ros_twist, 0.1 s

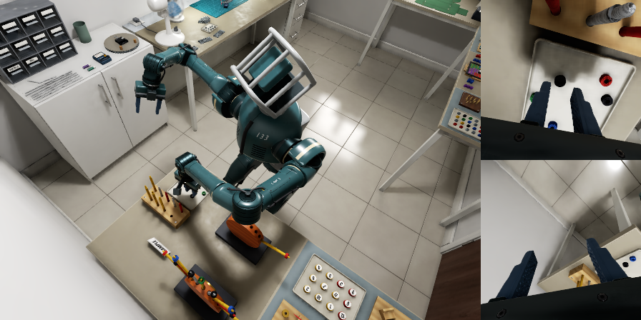R 374 -370 239, 34 0 -94, -88 34 -32, 67. L 390 -35 51, 0 1 -100, 30 -96 -1, 28. Base. Camera 610 473 1036, -40 -42 -81, -78 62 7

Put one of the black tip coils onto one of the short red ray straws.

right_twist: {linear: {x: 0.000, y: 0.000, z: 0.000}, angular: {x: 0.00, y: 0.00, z: 0.00}}
right_gripper: {position: 0.067}
left_twist: {linear: {x: -0.001, y: 0.000, z: -0.072}, angular: {x: 0.00, y: 0.00, z: 0.00}}
left_gripper: {position: 0.028}
cmd_vel: {linear: {x: 0.000, y: 0.000}, angular: {z: 0.00}}
